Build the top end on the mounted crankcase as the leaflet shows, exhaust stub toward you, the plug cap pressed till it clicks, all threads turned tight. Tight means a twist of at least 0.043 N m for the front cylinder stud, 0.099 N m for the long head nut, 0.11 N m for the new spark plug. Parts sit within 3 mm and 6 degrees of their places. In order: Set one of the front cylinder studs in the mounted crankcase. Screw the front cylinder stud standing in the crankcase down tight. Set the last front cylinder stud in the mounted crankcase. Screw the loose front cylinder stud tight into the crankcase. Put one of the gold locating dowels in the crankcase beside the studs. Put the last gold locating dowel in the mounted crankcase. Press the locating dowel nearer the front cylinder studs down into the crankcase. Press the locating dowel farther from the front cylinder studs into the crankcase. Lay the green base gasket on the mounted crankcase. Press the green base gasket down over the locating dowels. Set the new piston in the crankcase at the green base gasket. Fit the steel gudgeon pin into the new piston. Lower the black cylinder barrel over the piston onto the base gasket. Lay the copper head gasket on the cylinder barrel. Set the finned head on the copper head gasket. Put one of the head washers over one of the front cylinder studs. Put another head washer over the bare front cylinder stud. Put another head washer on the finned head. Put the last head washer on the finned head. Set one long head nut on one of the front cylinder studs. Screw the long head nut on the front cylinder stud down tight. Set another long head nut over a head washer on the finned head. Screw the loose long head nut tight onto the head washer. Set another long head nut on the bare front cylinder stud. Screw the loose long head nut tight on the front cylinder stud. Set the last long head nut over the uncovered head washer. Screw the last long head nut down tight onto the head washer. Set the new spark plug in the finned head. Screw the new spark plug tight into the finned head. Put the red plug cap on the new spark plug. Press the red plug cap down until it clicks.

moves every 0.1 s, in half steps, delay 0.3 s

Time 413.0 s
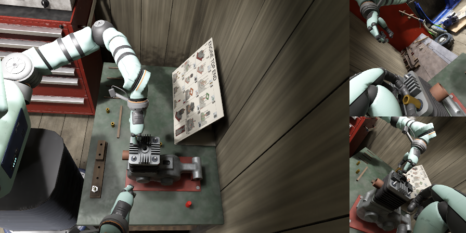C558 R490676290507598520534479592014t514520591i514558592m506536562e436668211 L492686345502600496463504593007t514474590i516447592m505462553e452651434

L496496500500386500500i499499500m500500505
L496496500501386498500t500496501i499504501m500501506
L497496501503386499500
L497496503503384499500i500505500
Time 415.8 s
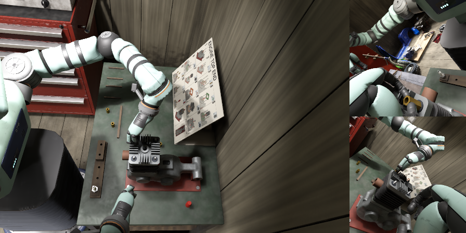C558 R491677289507598520534479592014t514520591i514558592m506536562e436668211 L492686344498600496554505584003t515472590i515451592m505462553e463661418

Lt500497499i501504498
Lt500499500i500501500
Lt500501500i499499500
Lt500502500i499498500
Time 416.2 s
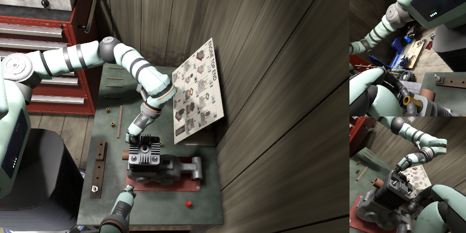C558 R490677290507598520534479592014t514520591i514558592m506536562e436668211 L492686344497600496556505583003t515472590i515451592m505462553e463662417

Lt500502500i500498500
Lt500503500i500497500
Lt499505500i499493499m500501503
Lt499503500i499495499m500500505
Lm500500506
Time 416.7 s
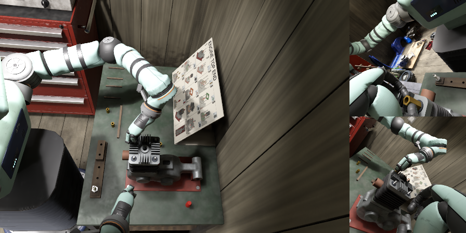C558 R490677290507598520534479592014t514520591i514558592m506536562e436668211 L492686344497600495556506583007t515475591i515448593m505462553e463662417

Lm500500505
L497496503500484500500m500500504
L498498504500442500500m500501504
L498498504500408500500
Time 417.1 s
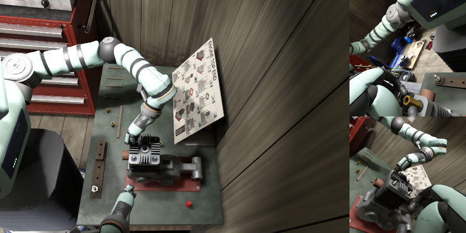C558 R490677290507598520534479592014t514520591i514558592m506536562e436668211 L492686344497600495556506582012t514478591i514443592m505463558e463662417

L498496506501396498500
L498496506501394498500
L498496504498394499500
L497496501498394499500
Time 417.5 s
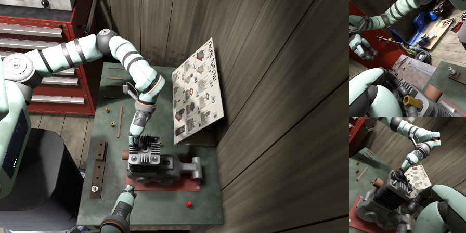C558 R490677290507598520534479592014t514520591i514558592m506536562e436668211 L492686344500600496501504600012t514478591i514443592m505464562e457659430

L497496501498394499500
L497496501498394499500
L497496501498394499500
L497496501500394500500
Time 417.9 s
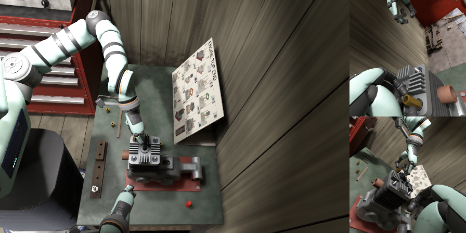C558 R490677290507598520534479592014t514520591i514558592m506536562e436668211 L492686345503600497429504570012t514478591i514443592m505464562e451645433

L497496501501394498500
L496496500503394499500
L496496500502394501500
L496496500502392501500
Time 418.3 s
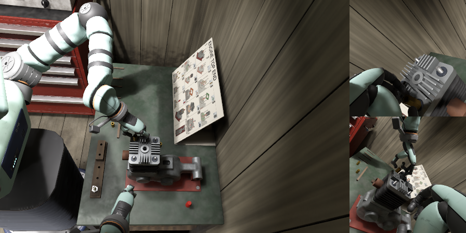C558 R490677290507598520534479592014t514520591i514558592m506536562e436668211 L492687345505600499400505498012t514478591i514443592m505464562e451629417

L496496500503392499500
L496494500503410499500t501496500i501505500
L496494500500452500500t501495500
Li501505500
